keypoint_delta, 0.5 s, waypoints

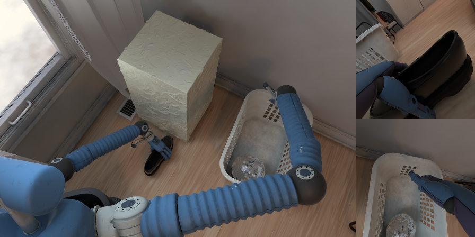R 407 1299 580, -45 87 -20, 79 50 36, 47, tips 78 101 98, 36 157 114, 6 170 120, -24 160 116. L -158 1665 490, 3 98 -20, -86 13 48, 85, tips 15 6 145, 23 -93 142, 6 -95 142, -10 -98 137. Camera 1713, -2 91 40, 100 2 0

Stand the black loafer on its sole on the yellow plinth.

R500500500496498499503502502t499500500i500501500m500500500r500501499 L509429477515499491486502509t501479503i500515499m500508499r500504500
